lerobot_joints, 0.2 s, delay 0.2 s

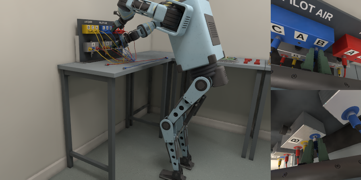R joints 116 23 -118 87 18 -34 -42, 688 -50 955, 80 36 -47, 2 -81 -59, 11. L joints 130 2 -111 73 58 -56 -86, 691 -46 1093, 81 -10 -58, 0 -99 17, 11. Torso joints 444. Base. Camera -444 1465 1107, 49 -83 -28, -86 -52 3
{"right_j1.pos": 116.0, "right_j2.pos": 22.5, "right_j3.pos": -118.1, "right_j4.pos": 87.0, "right_j5.pos": 17.8, "right_j6.pos": -33.8, "right_j7.pos": -42.5, "right_grip.pos": 10, "left_j1.pos": 130.1, "left_j2.pos": 2.4, "left_j3.pos": -111.3, "left_j4.pos": 73.3, "left_j5.pos": 57.8, "left_j6.pos": -55.7, "left_j7.pos": -86.1, "left_grip.pos": 10, "t1.pos": 443.9, "forward.pos": 0.0, "left.pos": 0.0, "turn_left.pos": 0.0}

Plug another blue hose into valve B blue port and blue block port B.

{"right_j1.pos": 114.3, "right_j2.pos": 20.1, "right_j3.pos": -117.4, "right_j4.pos": 81.2, "right_j5.pos": 16.6, "right_j6.pos": -32.7, "right_j7.pos": -42.1, "right_grip.pos": 0, "left_j1.pos": 130.1, "left_j2.pos": 2.6, "left_j3.pos": -111.2, "left_j4.pos": 73.5, "left_j5.pos": 58.1, "left_j6.pos": -55.7, "left_j7.pos": -86.2, "left_grip.pos": 0, "t1.pos": 444.0, "forward.pos": 0.1, "left.pos": 0.0, "turn_left.pos": 0.0}
